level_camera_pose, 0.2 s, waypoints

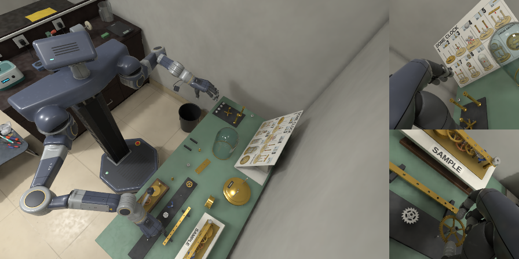R -116 1040 102, 0 100 0, 81 -1 -59, 24, tips 17 20 106, 17 73 108, 6 44 64, -10 41 57, -22 41 51. L 125 850 748, 40 91 -4, -85 39 36, 96, tips 15 12 123, 21 -106 124, 4 -106 125, -13 -107 122, -28 -104 102. Base. Camera 1108, 6 85 53, 100 -7 0
R471760275500600500581499441024t500500500i500500500m500500500r500500500l500500500 L531713437540591496415539536096t500500500i500500500m500500500r500500500l500500500 B500500500

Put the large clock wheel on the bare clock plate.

R471760275500600501581500441009t500504499i501495498m500501499r499502499
